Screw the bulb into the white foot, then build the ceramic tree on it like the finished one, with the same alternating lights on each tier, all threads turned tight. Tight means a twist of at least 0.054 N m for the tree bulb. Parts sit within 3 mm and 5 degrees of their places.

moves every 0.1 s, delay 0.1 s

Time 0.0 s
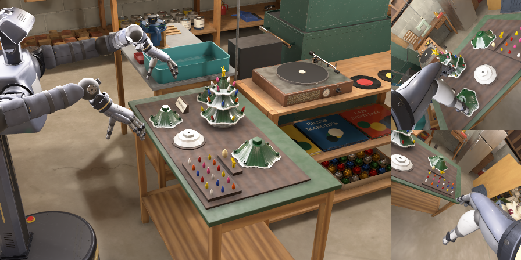C531 R436736632500600500599500511096t515488623i521606624m504606625r487607622l472604602e344693585 L461736752500600500401500489096t515512623i521394624m504394625r487393622l472396602e392722808

hold
R500498500 L500498500
R500495500e500495500 L500494500e500495500
R500489500e500489500 L500489500e500489500
R499484500e500484500 L500484500e500484501
R499480500e500481500 L499480500e500481500
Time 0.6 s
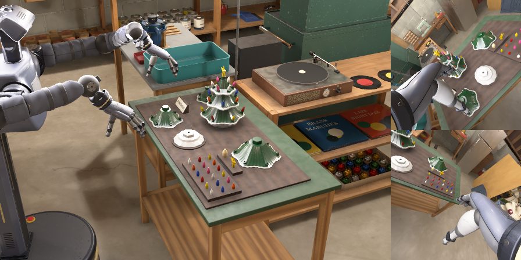C531 R436731632500600500599500511096t515488623i521606624m504606625r487607622l472604602e344688585 L461731752500600500401500489096t515512623i521394624m504394625r487393622l472396602e392718808

R500476500e500478501 L499476500e500478499
R500476500e500478501 L500476500e500478499
R500479500e500480500 L500479501e500480500
R500480500e500480500 L500481500e500481500
R500480500e500480500 L500481500e500480500
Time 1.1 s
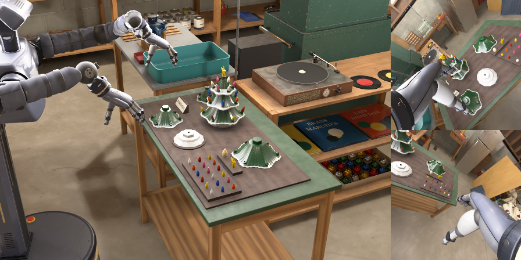C531 R436720632500600500599500511096t515488623i521606624m504606625r487607622l472604602e344679586 L461720753500600500401500489096t515512623i521394624m504394625r487393622l472396602e393709808

R500479500e500480500 L500479500e500479500
R499480501e500480500 L500480500e500480500
R499480501e500480500 L499480500e500480500
R500481500e500480500 L499481500e500481500
R500480500e500480500 L500479500e500480500
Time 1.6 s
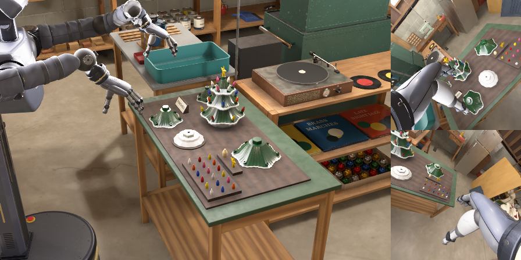C531 R436709633500600500599500511096t515488623i521606624m504606625r487607622l472604602e344668586 L461709752500600500401500489096t515512623i521394624m504394625r487393622l472396602e393697808

R500480500e500480500 L500480500e500480500
R500480500e500480500 L500480500e500480500
R500480500e500480500 L500480501e500480500
R500480500e500480500 L500480501e500480500
R500480500e500480500 L500481500e500480500
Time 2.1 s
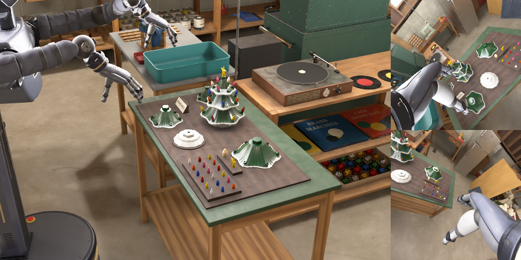C531 R436698632500600500599500511096t515488623i521606624m504606625r487607622l472604602e344657586 L461698753500600500401500489096t515512623i521394624m504394625r487393622l472396602e393686808

R500480500e500480500 L500480500e500480500
R500481500e500481500 L500480500e500481500
R500482500e500482500 L499482500e500482500
R499482500e500482500 L499482500e500482500
R499482500e500482499 L500483500e500482500
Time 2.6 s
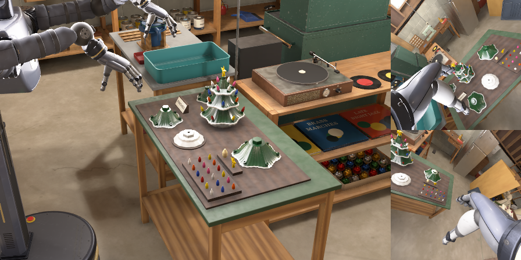C531 R436688632500600500599500511096t515488623i521606624m504606625r487607622l472604602e344646586 L461688752500600500401500489096t515512623i521394624m504394625r487393622l472396602e393676808

R500486501e501483498 L500486500e499483501
R500492500e501488499 L500491500e499489501
R500497500
hold
hold
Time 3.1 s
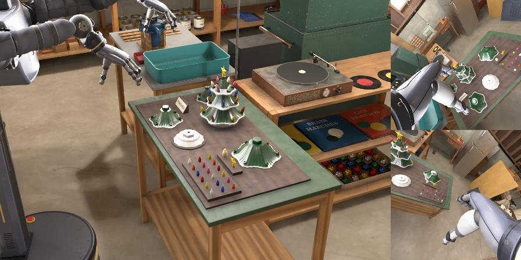C531 R436683632500600500599500511096t515488623i521606624m504606625r487607622l472604602e344639585 L461683752500600500401500489096t515512623i521394624m504394625r487393622l472396602e392669808

hold
hold
hold
B507500495
B519500486
B532499476
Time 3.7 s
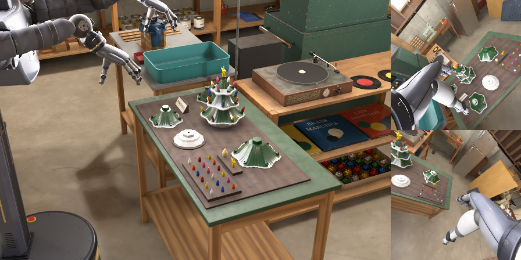C531 R436682631501600500600499510096t515488623i521606624m504606625r487607622l472604602e346639585 L463681750501600500400501490096t515512623i521394624m504394625r487393622l472396602e398669807

R507503499 B543499468
R507503498 L507504498 B552498463
R504502498 B557498459
L501500498 B559498457
B558498458
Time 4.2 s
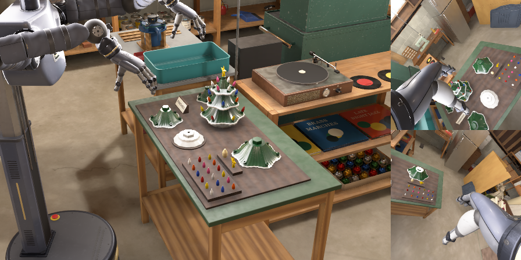C531 R451683616500600500600500497096t515488623i521606624m504606625r487607622l472604602e352639583 L493683731500600500400500503096t515512623i521394624m504394625r487393622l472396602e429669798

B554498460
B546498466
B536499474
B524499484
R496497503 L495497504 B511500493
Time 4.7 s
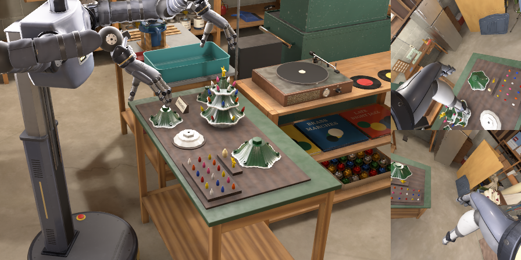C531 R464683599500600500599500484096t515488623i521606624m504606625r487607622l472604602e361640579 L520683708499600500401499516096t515512623i521394624m504394625r487393622l472396602e466669781

B502500504
B499500518
R497498502 B500500533
R502500501 L502501502 B500500546
R505502501 B500500556
